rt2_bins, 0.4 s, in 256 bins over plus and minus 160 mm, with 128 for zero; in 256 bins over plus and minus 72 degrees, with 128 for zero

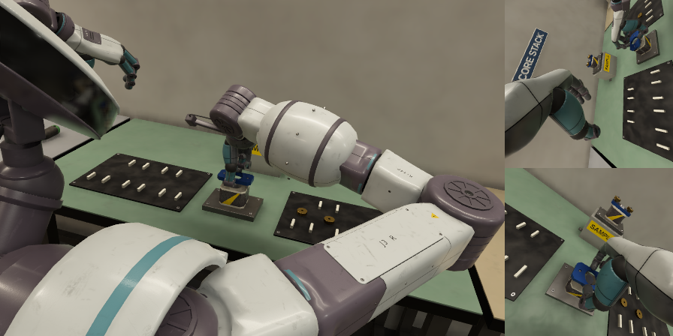R 729 -42 944, 1 -1 -100, 100 7 1, 24, tips 24 27 134, 25 87 135, 9 56 79. L 685 298 1144, 50 27 -82, -65 75 -15, 68, tips 22 -14 154, 30 -102 155, 6 -102 155. Base. Camera -98 -341 1412, 86 27 -44, 34 -94 9

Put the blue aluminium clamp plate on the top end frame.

0 128 128 117 128 128 128 236 128 128 128 128 128 128 128 128 128 128 128 128 128 128 128 109 128 128 128 128 128 128 128 128 128 128 128 128
